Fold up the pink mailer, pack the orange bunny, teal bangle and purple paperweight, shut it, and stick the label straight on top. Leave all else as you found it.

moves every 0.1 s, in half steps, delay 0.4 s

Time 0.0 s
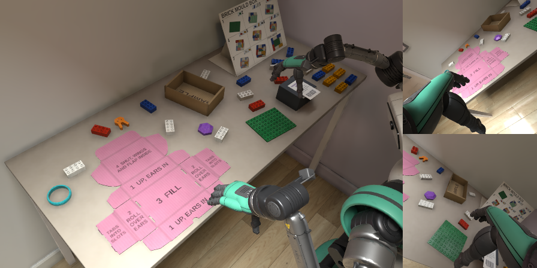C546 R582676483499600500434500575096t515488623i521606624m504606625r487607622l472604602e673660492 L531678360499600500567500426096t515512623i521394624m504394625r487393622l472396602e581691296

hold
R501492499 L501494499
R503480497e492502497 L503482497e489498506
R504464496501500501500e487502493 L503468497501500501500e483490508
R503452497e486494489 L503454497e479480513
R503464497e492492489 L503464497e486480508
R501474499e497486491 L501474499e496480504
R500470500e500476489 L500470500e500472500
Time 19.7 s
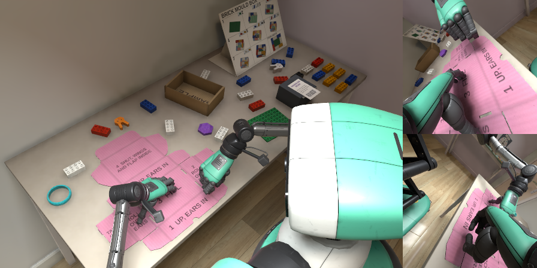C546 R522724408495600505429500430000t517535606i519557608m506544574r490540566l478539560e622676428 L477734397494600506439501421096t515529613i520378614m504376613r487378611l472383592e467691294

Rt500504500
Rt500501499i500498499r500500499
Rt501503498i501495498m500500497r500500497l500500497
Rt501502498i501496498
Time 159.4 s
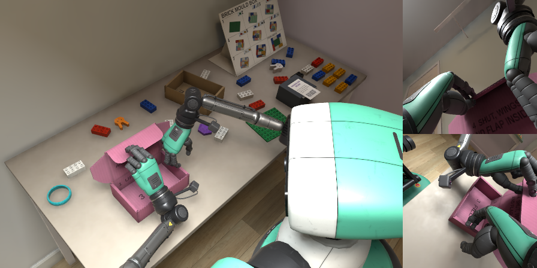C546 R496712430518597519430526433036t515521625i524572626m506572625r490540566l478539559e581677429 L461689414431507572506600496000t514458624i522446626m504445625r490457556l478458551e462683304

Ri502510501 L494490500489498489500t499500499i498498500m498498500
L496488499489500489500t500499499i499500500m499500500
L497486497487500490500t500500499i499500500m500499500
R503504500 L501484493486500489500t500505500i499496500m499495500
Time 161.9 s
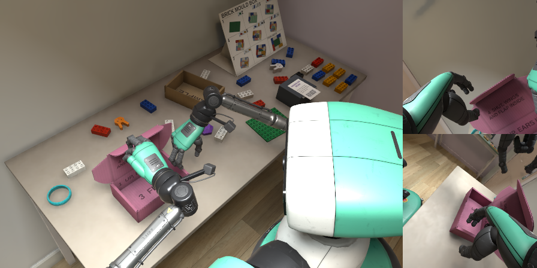C546 R501706424505600505422507438054t515513625i524582626m506581625r490540566l478539559e594681429 L468673398454570555545572447042t515482625i523425625m506424625r490460566l479461560e453667288

R539488577497536503500 L455516474485508487500t500502500i500498500m500498500
R523494567500536503500t500496500i500503500m500504500 L452520474485508487500t500506500i500494500m500494500
R508496557500536503500m500503500 L452520474485508487500t500502500i500498500m500498500
R494498548500536503500t500496500i500504500m500504500 L452520474483508489500t500507500i500493500m500494500
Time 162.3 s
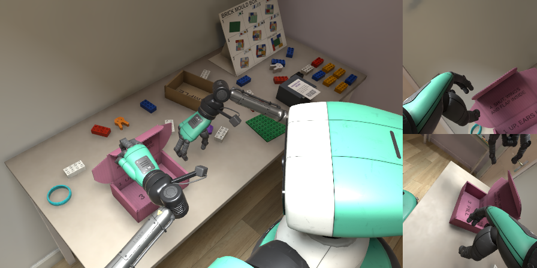C546 R507704436504600502412505452058t515511625i524583626m506583625r490540566l478539559e603678431 L462675394460576551547565440047t515484625i524422625m507422625r490460566l479461560e452662279

R485500542500536503500 L454520473485508490500t500502500i500499500m500499500
R478502541500536503500t500496500i500504500m500504500 L454522473485508490500t500507500i500493500m500493500
R474502542500536503500t500496500i500503500 L454526475483508489500t500502500i500498500m500498500
R471502542501536501500t500496500i500504500m500504500 L454528475483506489500t500507500i500493500m500493500
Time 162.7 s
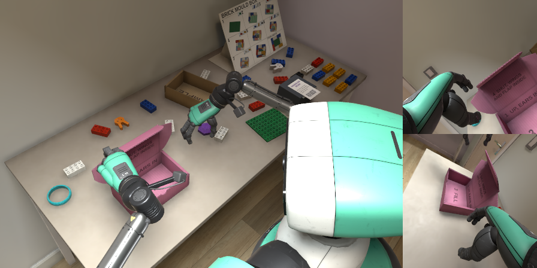C546 R510703448502600500403502477065t515507625i524587626m506587625r490540566l478539559e608677431 L452680388470585543549553430056t515489625i524417625m507417625r490460566l479461560e453657268

R471502542501536501500t500496500i500504500m500503500 L454530475483506489500t500503500i500498500m500498500
R468502539501536501500m500503500 L454532475485508490500t500507500i500493500m500493500
R466504536501536501500t500496500i500503500m500504500 L455532477485508490500t500503500i500497500m500497500
R460502531501536501500m500503500 L456534476483508491500t500507500i500493500m500493500
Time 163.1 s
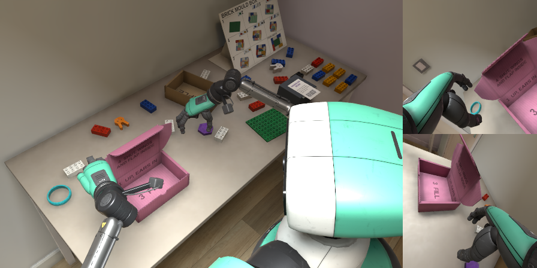C546 R505703456501600499400501500073t515503625i524590626m506591625r490540566l478539559e605677431 L444685383478591536548542423066t515493625i524413625m507413625r490460566l479461560e454654263

R456504524501536501500t500497500i500503500m500503500 L455536474482508490500t500503500i500497500m500497500
R449504519503536500500m500502500 L454540475482508490500t500507500i500493500m500493500
R445504515501536499500t500498500i500503500m500503500 L455540477483508491500t500503500i500497500m500496500
R440502511500536500500 L455540477482508493500t501506499i500494500m500493500e494498511
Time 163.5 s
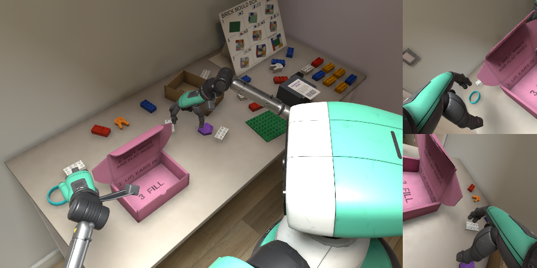C546 R498704464500600500404500527081t515499625i524595626m506595625r490540566l478539559e599677431 L434692378487596525547529416078t515500625i524407626m507407625r490460566l479461560e455652260

R441502508501534501500 L455542477482508493500m500496500
R462502504503522500500 L455542477482508493500t501506499i500495499m500494500
R486500500 L459540478485508493500t500504499i500497499
L476524484490504496500
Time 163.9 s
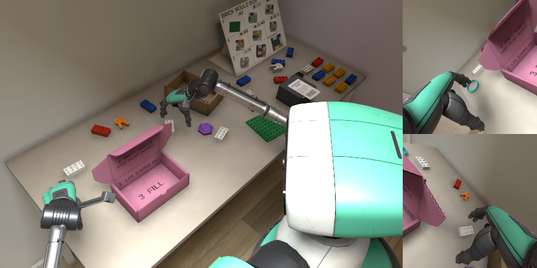C546 R487705468500600499414500551087t514496625i524598626m506598626r490540566l478539559e588677430 L425701372494599513543514411091t514506625i524400626m507401626r490460566l479461560e455652260

L493508493
hold
L500500500500500500500
hold
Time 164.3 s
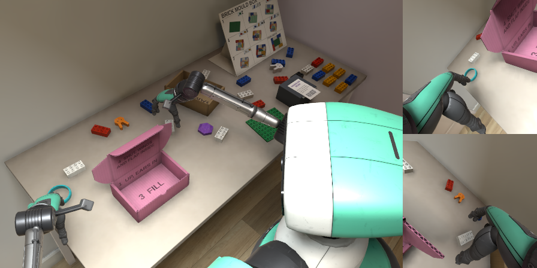C546 R480705469500600500422500562089t514495625i524599626m506599625r490540566l478539559e579676428 L416710367500600501539501408096t515512623i524395625m507394626r490460566l479461560e453653264

hold
hold
B504499500
B510496500
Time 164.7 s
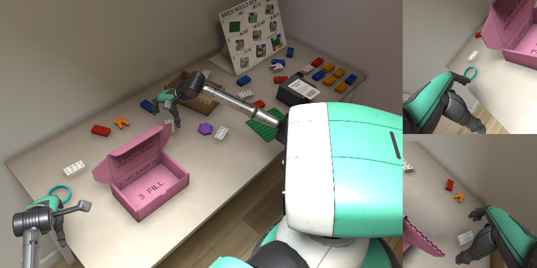C546 R481705469500600501421500562089t514495625i524599626m506599625r490540566l478539559e579676428 L416710366501600500539500408096t515512623i524397625m507394626r490460566l479461560e453653265

B517493500
B524490500
B529489500
B533487501
B535486501
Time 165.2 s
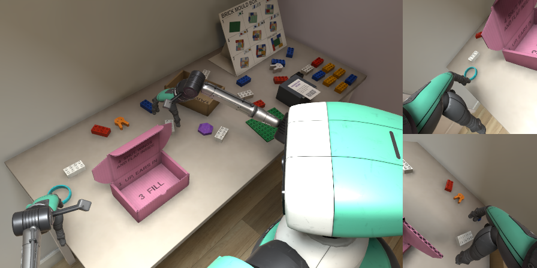C546 R480705471500600501421499562089t514495625i524599626m506599625r490540566l478539559e577676432 L415710368500600501539500408096t515512623i524397625m507394626r490460566l479461560e452653269

B537485501
B536486500
B534487500
B530488500
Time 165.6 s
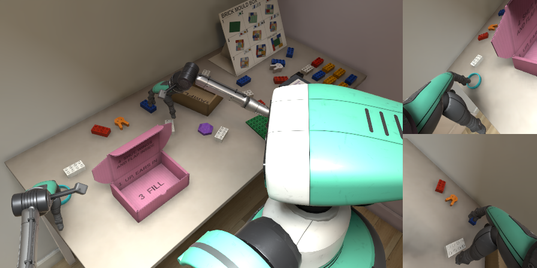C546 R475705482500600501421500562089t514495625i524599626m506599625r490540566l478539559e573676442 L410710379501600500539500408096t515512623i524397625m507394626r490460566l479461560e448653278

B526490500
B520492500
B514494500
hold
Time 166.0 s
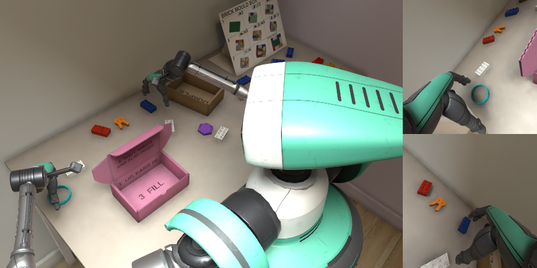C546 R467706499500600500421500562089t514495625i524599626m506599625r490540566l478539559e565676460 L403711396501600500539500408096t515512623i524397625m507394626r490460566l479461560e440653296

hold
hold
hold
hold
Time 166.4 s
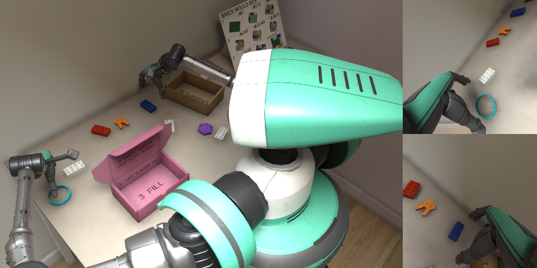C546 R464706507500600500421500562089t514495625i524599626m506599625r490540566l478539559e562676466 L399711404501600500539500408096t515512623i524397625m507394626r490460566l479461560e437653303

hold
hold
hold
hold
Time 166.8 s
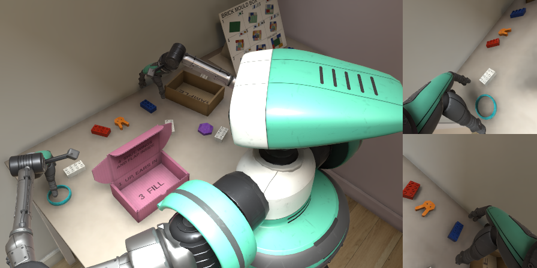C546 R464705506500600501421499562089t514495625i524599626m506599625r490540566l478539559e563676466 L400710403501600500539500408096t515512623i524397625m507394626r490460566l479461560e437653302

R463510474 L499542499503500503500
R428522450501500501500t501499500i500501500 L499584499504498504500t500499500i500498499m499501499
R410530437t501504501i499498500m500498500 L499594499
R413532437501500501500t500501500i500499500m500499500 L499574499503500500500t500498501i500499500m500502500
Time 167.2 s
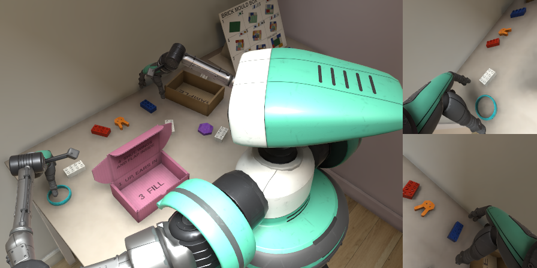C546 R464705507500600501421500562089t514495625i524599626m506599625r490540566l478539559e563676466 L400710404501600500539500408096t515512623i524397625m507394626r490460566l479461560e437653302

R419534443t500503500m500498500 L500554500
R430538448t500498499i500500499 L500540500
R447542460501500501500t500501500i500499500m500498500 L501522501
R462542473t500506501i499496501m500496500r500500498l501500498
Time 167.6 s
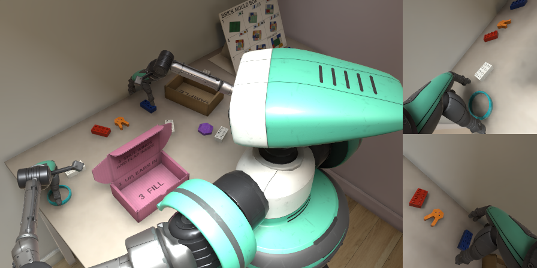C546 R452709498500600501421499562089t515495625i524599626m506599625r490540566l478539559e553676461 L399724403499600502539502408096t515511623i523398626m506395625r490460566l479461560e438657303

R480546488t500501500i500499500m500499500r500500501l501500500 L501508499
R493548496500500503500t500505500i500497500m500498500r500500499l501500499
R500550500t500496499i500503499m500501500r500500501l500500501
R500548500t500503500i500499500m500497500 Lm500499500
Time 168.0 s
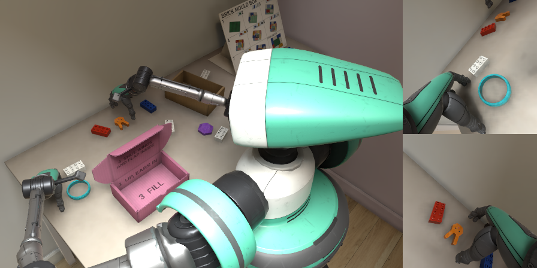C546 R437719487499600501421498562085t515497625i524597625m506596625r490540566l478539559e538676451 L399732404499600503539503408096t515511623i524396625m506396625r490460566l479461560e438660304

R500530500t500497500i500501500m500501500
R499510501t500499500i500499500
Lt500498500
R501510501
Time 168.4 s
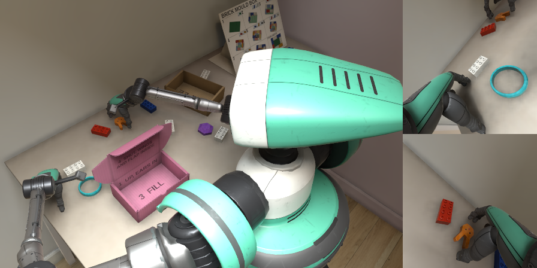C546 R435727486498600501421497562079t515501625i524595626m506594625r490540565l479539559e538678449 L399732404498600503539503408096t515511623i524396625m506397625r490460566l479461560e438660304

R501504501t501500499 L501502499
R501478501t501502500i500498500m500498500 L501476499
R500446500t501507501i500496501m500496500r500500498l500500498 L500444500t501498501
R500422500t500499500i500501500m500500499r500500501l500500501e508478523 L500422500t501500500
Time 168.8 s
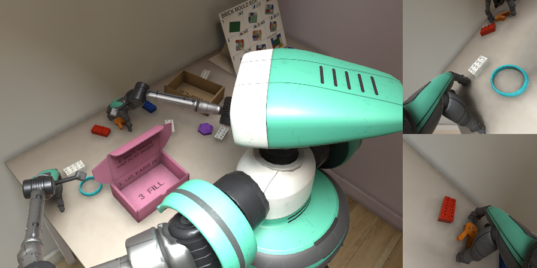C546 R435730486498600501421498562082t515499625i524595625m506595625r490540566l479539559e537678448 L399732404499600503539503408096t515510623i524396625m506396625r490460566l479461560e438660305

R501424499i500502500m500502500r500500501l500500501 L501424499t500501500
R503452500 L501454499
hold
L500500500
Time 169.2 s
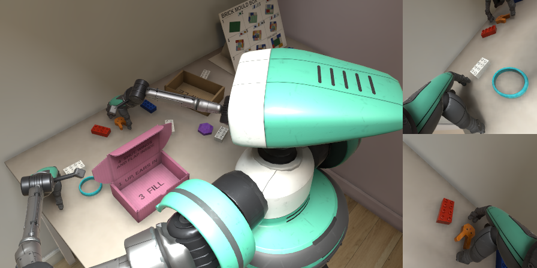C546 R434723486498600501421497562076t515502625i524593626m506593625r490540565l479539558e538676451 L399725404499600503539503408096t515509624i524396625m506396625r490460566l479461560e438657302

hold
R500504500t500499500i500501500 L500498500500502500500
R500532500 L506498503500514500500
R500562500501498499500 L511500509500528500500
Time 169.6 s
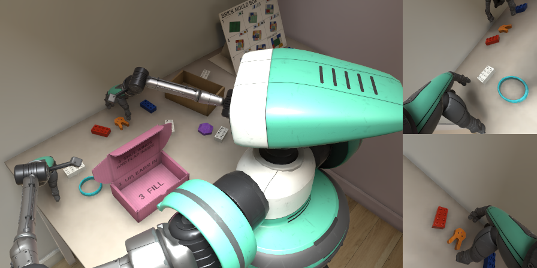C546 R435715486498600501421497562082t515499624i524595626m506596625r490540566l478539560e539674452 L400717403499600503539503408096t515510623i524396625m506396625r490460566l479461560e438656302

R501570501 L515502513500536500500e494498514
R501560501t500502500i500498500m500498500 L518500513500536500500
R500546500t500504501i500499500r500500499l501500499 L520498512500536500500
R501532499t500502500i500499500r500499500 L521500510499536499500
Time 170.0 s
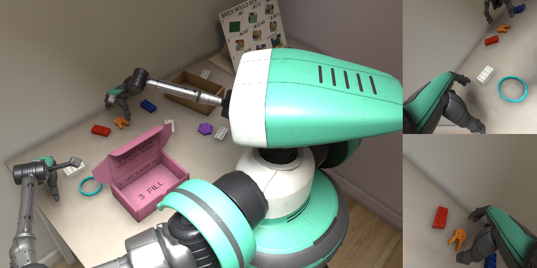C546 R435720486498600501421497561083t515498624i524596626m506596625r490540566l478539560e538676451 L400716404499600503533503406096t515510623i524396625m506396625r490460566l479461560e438656302

R503520500t501505501i500499500m500499500r500500499 L524502510501536499500
Rt501509501i500497501m500497500r500500498l500500498 L524504513501536499500
Rt501511501i500496501m500495500r500500497l500500497 L527506516500536500500
R501520501501502501500i500497500m500496500r500500497 L530506516500536500500
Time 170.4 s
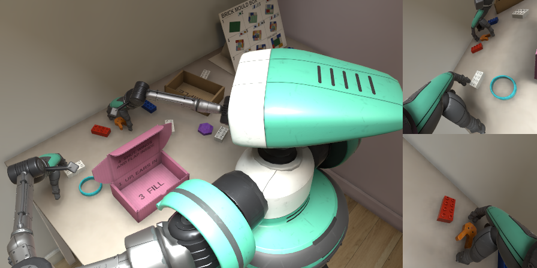C546 R435730486498600502421497561082t515498624i524595626m506594625r490540566l479539560e537678449 L403717406499600502510502401096t515510623i524396625m506396625r490460566l479461560e437656305

Rr500500497l501500497 L532508513500538500500
Rm500497500r500500497 L537512512499538499500
Rt502508501m500498500r500500497l501501498 L538516513499536499500
Rt502506501i500501500m500499500r500500497l500501498 L538518513500534500500
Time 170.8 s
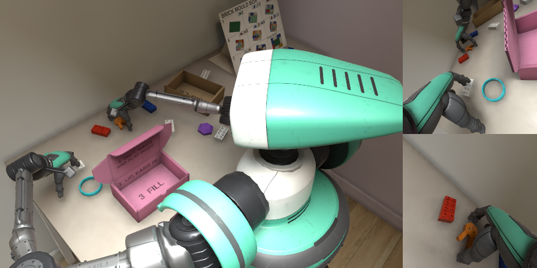C546 R435730486498600501421498561079t513499624i524592626m506593625r490540564l479539557e537677448 L410717409500600503481503402096t515510623i524396625m506396625r490460566l479461560e436659310

R503520503t502505501m500500501r500501498 L530522510500528500500
Rt502504501i500502500r499502500l499500500 L521526507500520500500m500501500
Rm500501500r499501502l500500502 L510532504e500506511
Rt502503500m500502500r500500503 L503538503t500499500i500501500m500502500
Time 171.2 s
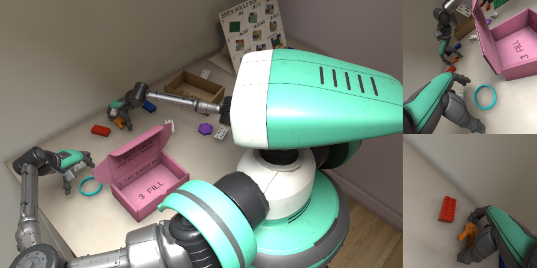C546 R435730486499600501421498561077t513499624i523591626m506592625r490540561l479540555e536677448 L417720411501600502458502409096t515510623i524396625m506396625r490460566l479461560e436661314

Rl501499503 L497546503
Rt502504500m500501500 L499550501
Rr500500501 L499532501
Rt502503501 L499514501
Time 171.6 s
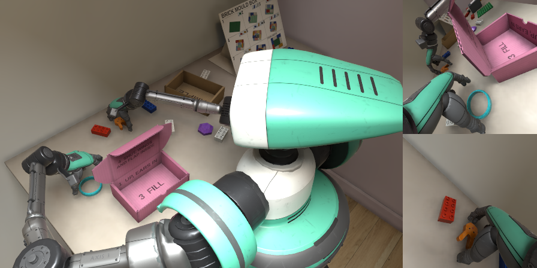C546 R435730486498600502421498561078t513499624i524592626m506591625r490541560l478540554e537677448 L422725412501600502444502417096t515510623i524396625m506396625r490460566l479461560e436663318

Rr500500501 Lt500498501
Rm500501501l500500501
Rm500501500r500500501 Lt500497501
R501518501t502501500
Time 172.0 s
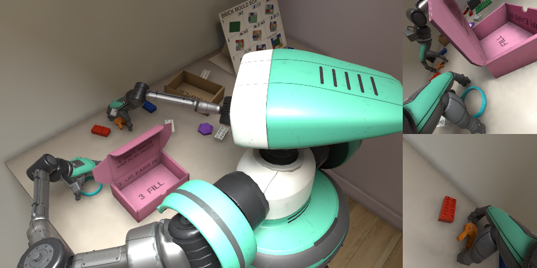C546 R435730486498600501421498561078t513499624i524593626m506592625r490541562l479539557e537677448 L422732413501600502445502417096t515510623i524397625m507398625r490460566l479461560e437666319

R501516501i500501500r500500501 Lt499496501i500501500m499499501
Rl500500501 L497512500
R500514503t502501500i500502499r500500502l500500502 Lt499494501i500502500m499500501
Ri500500499 Lt499494502i500501500m499501501
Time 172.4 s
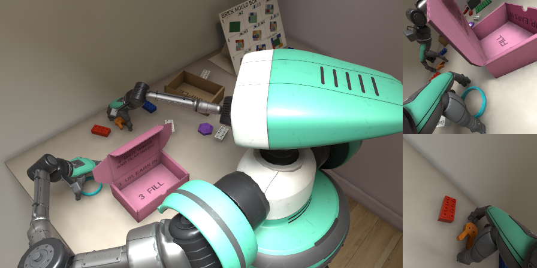C546 R435730486498600501421498561079t513500624i524593626m506593625r490541564l479539558e537677448 L422732413501600502445502417096t515510624i524398625m507398625r490460566l479461560e437666319

Rt502503501i500499500m500499501 L497512500499500499500i500502501m499503501
Rt502506501m500498500 Lt500491502i500503501l500500499
Rt502511501i500496501m500495500r500500498l500500498 Lt500486502i500506501m500506500r500500498l500500497
Rt502513501i500496501m500494500r500500497l501500497 Lt500481503i500508501m500509501r500500497
Rt502516501i500495501m500494500
Rt502518501i500495500m500495500r500500497l501501497 Lr500500497l501499497
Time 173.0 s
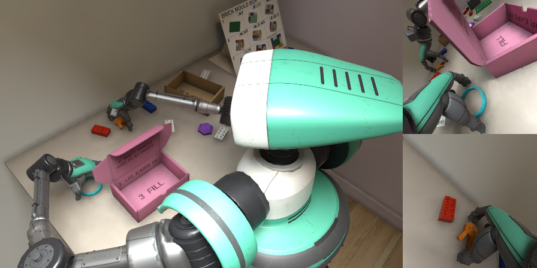C546 R435730486498600502421498561079t513499624i524593625m506592625r490541566l478539560e537677448 L422732413501600502444503417095t515509624i523400626m507398625r490460566l479461560e437666319

Rt502518500r500500497 Lt500483502i500502500r500500497
Rt502517500i500496500m500497500l500500498
Rt502516499i500497499m500496499r499500497l500500498 Lm500505500r500500497l500500498
Rt502499500i500502499m500503500r500500505l500499505 Li500501500m500506500l500500498
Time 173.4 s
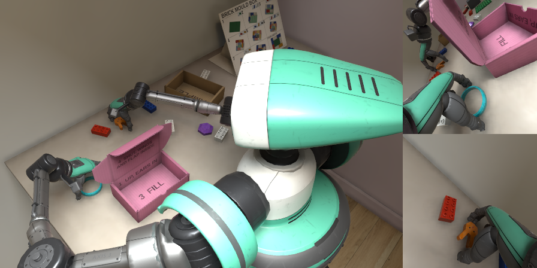C546 R435730485498600501421498561069t513503625i523588626m506586625r490541562l479539557e537677448 L422732412501600502445502417085t515505625i523408627m507402626r490460563l479460557e437666319

Rt501500500i500502499m500502500 Lt500486501r500499497l500500498
Ri500501500r500500506 Lt500486501i500502500l500499498
Rt501503500i500496500m500497500 Lt500485501m499504500
Ri500498500m500499500 Lr499499499
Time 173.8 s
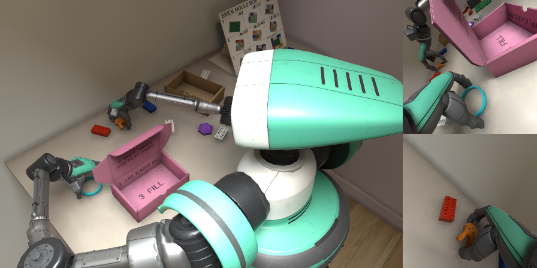C546 R435730485499600501421498561058t514510624i523583626m506582625r490541560l479540554e537677448 L422732412500600501445501417081t516502625i523409627m507404626r490460560l479460554e436666319

Rt501509500i500497500m500496500r500500498l500500498 Lt499486500i500501500m499504500l500499499
Rt501515499i500495500m500494499r500500497 Lt500486500i500502500m500503500r499499499
Rt502517499i500493500m500493499l501500497 Lr500499499
Rt502517498m500494499r500500497l501501497 Lt500486500i500503500m500503500
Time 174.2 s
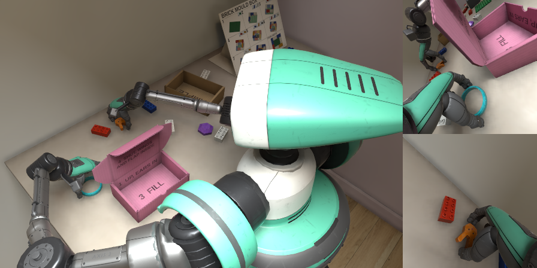C546 R435730486498600501421498561060t514509624i523584625m506584625r490540566l479539560e537677448 L422732412500600501445501417076t516500625i523411627m506408625r491459557l479459552e436666319

Rt502518498i500495499m500495499r500500497 Lt500486500i500504500m500503500r500498499
Rt502516498i500495499m500495499l501500498 Lm500503500
Rt501514499i500495500m500495500r500500497l500500498 Lt499486499i500505499m500504499
Rt501513499i500495500m500496500l500500498
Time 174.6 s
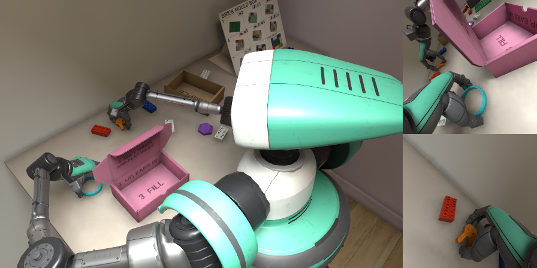C546 R435730485498600501421498561050t514513624i523578625m506578624r490540563l479539557e537678448 L422732412500600501445501417071t516497625i523411627m506410625r490458556l478458551e436666319

Rt501512499i500496500m500496500r500500497l500500498 Lt499485499i500506499m500504499
Rt501512498i500495499m500495499r500501497l500501498 Lt499483500i499508500m500506500
Rt501512498i499495499m500495499l500501498 Lt499483500i499509500
Ri499495499m500495499 Lm500506500
